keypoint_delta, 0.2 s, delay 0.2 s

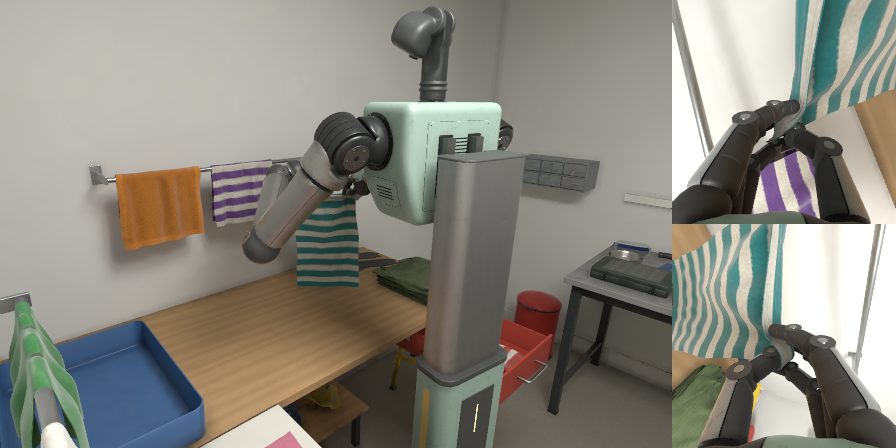R 54 338 1493, -42 46 78, -11 -88 46, 0, tips 0 0 143, 23 -7 143, 0 14 150, -23 -12 139. L -141 339 1503, -5 46 89, -9 88 -46, 0, tips 0 -1 142, 23 7 143, 0 -13 150, -23 11 140. Base. Camera 1550, 0 30 95, 100 -1 0

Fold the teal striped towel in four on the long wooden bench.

R499522489502509496501509497t500522484i500493495m500473488r500500500 L497523490499511492500504497t500479485i500507495m500526488r500500500 B500500500
